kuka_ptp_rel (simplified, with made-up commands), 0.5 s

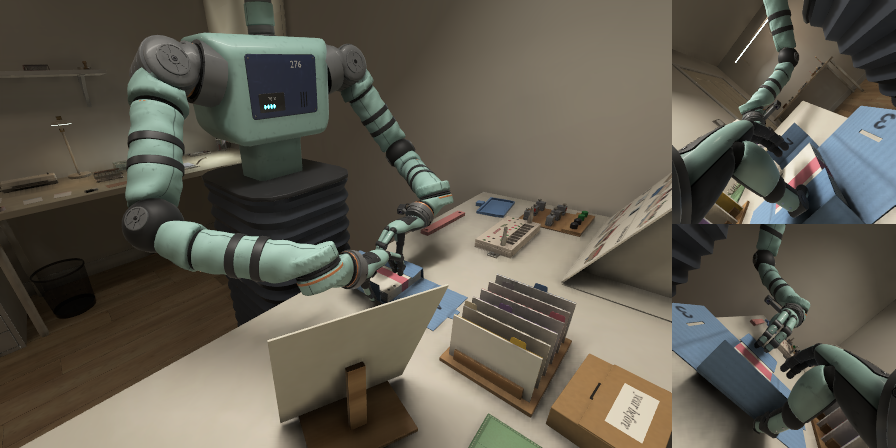R joints 27 30 -41 82 116 -59 -61, 412 -40 49, 3 45 -89, 5 89 45, 63, tips 13 0 104, 18 76 106, 3 76 106. L joints 19 30 -39 92 113 -59 -60, 361 31 52, 2 -49 -87, -3 87 -50, 51, tips 13 -7 101, 17 -70 105, 3 -71 105. Torso joints 335. Base. Camera 749 -455 422, -69 60 -41, 68 73 -6

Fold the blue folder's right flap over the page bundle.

R: PTP_REL {A1 7.66, A2 0.04, A3 -8.15, A4 4.78, A5 -14.26, A6 3.25, A7 19.16}
R: GRIP(60.1)
R: SET_thumb({thumb_x -0.1, thumb_y 1.1, thumb_z 0.6})
L: GRIP(62.3)
